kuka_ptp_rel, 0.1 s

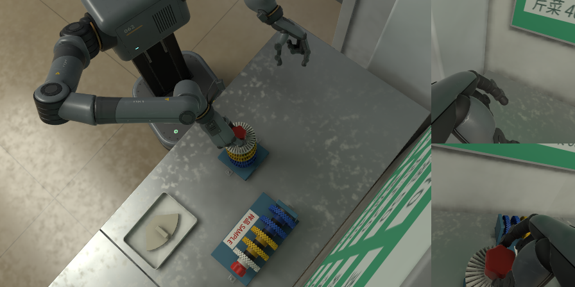R joints 114 58 -98 99 -94 52 -88, 577 19 250, 3 39 -92, 98 -20 -5, 23, tips 12 21 123, 26 76 125, 6 44 68, -13 40 60. L joints 37 133 -30 135 -99 40 -53, 489 286 272, 54 -44 -72, -55 -83 9, 37, tips 17 -10 123, 27 -83 125, 6 -44 75, -13 -40 67. Torso joints 579. Base. Camera 978 -138 1534, -31 7 -95, 55 82 -12

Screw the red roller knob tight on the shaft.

R: PTP_REL {A1 0.21, A2 -0.23, A3 -0.10, A4 0.13, A5 -0.41, A6 0.51, A7 1.56}
R: GRIP(7.7)
R: SET_thumb({thumb_x 1.4, thumb_y 0.2, thumb_z 0.0})
R: SET_middle({middle_x 0.0, middle_y 0.0, middle_z -0.9})
L: GRIP(36.6)
